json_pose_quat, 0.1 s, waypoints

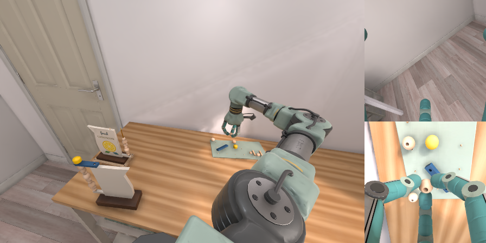R 188 -740 892, -1 -13 -99, 10 99 -13, 15, tips 0 -15 147, 14 8 147, -14 9 147. L 379 486 1234, 97 4 -25, 6 -100 4, 142, tips 0 82 147, 71 -41 147, -71 -41 147. Base. Head -56 33. Camera 72 -75 1371, 47 -70 -54, -83 -56 0
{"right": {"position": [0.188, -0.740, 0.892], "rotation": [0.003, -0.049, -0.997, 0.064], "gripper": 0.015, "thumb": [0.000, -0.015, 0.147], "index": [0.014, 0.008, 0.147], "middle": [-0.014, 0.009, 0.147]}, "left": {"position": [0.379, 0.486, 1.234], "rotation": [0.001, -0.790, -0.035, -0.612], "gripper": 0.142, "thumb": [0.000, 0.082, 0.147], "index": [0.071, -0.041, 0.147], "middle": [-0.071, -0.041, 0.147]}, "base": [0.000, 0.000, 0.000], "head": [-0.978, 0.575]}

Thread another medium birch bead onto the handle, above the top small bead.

{"right": {"position": [0.254, -0.675, 0.920], "rotation": [-0.001, 0.052, -0.997, 0.059], "gripper": 0.001, "thumb": [0.000, -0.013, 0.146], "index": [0.010, 0.006, 0.145], "middle": [-0.010, 0.006, 0.145]}, "left": {"position": [0.379, 0.487, 1.234], "rotation": [0.001, -0.790, -0.035, -0.613]}, "base": [0.000, 0.001, 0.000], "head": [-0.975, 0.575]}
